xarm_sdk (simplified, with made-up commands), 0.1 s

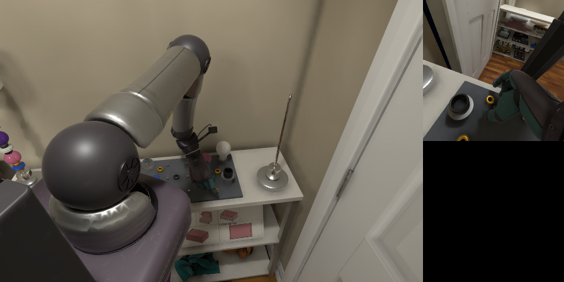R 474 -46 49, 18 -39 -90, -91 -42 0, 40, tips 15 9 124, 15 85 126, 6 43 74, -10 40 66, -22 39 59. Base. Camera -117 -219 765, 74 23 -64, 30 -95 0
arm.set_servo_cartesian([474.2, -45.6, 48.9, -179.8, -25.3, -65.2])
arm.set_gripper_position(352)
arm.move_thumb(15.2, 9.4, 124.5)
arm.move_index(14.6, 84.8, 125.8)
arm.move_middle(6.4, 43.5, 74.0)
arm.move_ring(-9.8, 40.1, 66.1)
arm.move_little(-21.5, 39.3, 59.3)
base.move(0.0, 0.0, 0.0)

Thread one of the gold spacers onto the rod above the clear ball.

arm.set_servo_cartesian([473.3, -46.2, 46.3, -179.8, -25.3, -65.2])
arm.set_gripper_position(253)
arm.move_thumb(15.2, 20.4, 124.5)
arm.move_index(15.6, 74.8, 125.8)
arm.move_middle(6.4, 43.5, 73.6)
arm.move_ring(-9.8, 40.1, 66.2)
arm.move_little(-21.5, 39.4, 59.1)
base.move(-0.1, 0.0, 0.0)
